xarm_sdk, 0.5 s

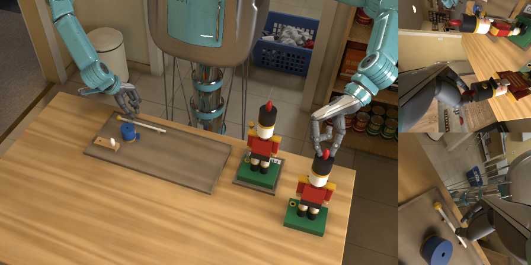R 364 -121 954, 17 42 -89, -98 -2 -19, 7, tips 15 31 124, 15 63 126, 7 43 74. L 506 506 1190, 65 22 -73, -32 95 0, 4, tips 15 -32 124, 16 -59 125, 7 -44 64. Base. Camera 1231 488 1972, -62 -27 -73, -39 92 -1
right.set_servo_cartesian([364.0, -120.6, 953.7, -167.8, 24.4, -83.7])
right.set_gripper_position(60)
right.move_thumb(15.2, 31.1, 124.4)
right.move_index(15.3, 62.6, 125.5)
right.move_middle(6.6, 43.1, 74.3)
left.set_servo_cartesian([506.4, 505.9, 1190.2, 179.9, 43.5, -161.3])
left.set_gripper_position(38)
left.move_thumb(14.9, -32.3, 124.2)
left.move_index(15.8, -59.0, 125.2)
left.move_middle(6.6, -44.3, 64.3)
base.move(0.0, 0.0, 0.0)

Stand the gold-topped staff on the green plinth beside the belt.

right.set_servo_cartesian([364.9, -111.0, 919.6, -167.9, 24.4, -83.6])
right.set_gripper_position(61)
right.move_thumb(15.5, 30.7, 124.4)
right.move_index(15.8, 62.3, 125.4)
right.move_middle(6.6, 43.1, 74.5)
left.set_servo_cartesian([506.4, 506.1, 1189.5, 179.9, 43.4, -161.3])
left.set_gripper_position(0)
left.move_thumb(15.8, -38.6, 122.7)
left.move_index(16.6, -53.6, 124.2)
left.move_middle(6.5, -44.3, 64.1)
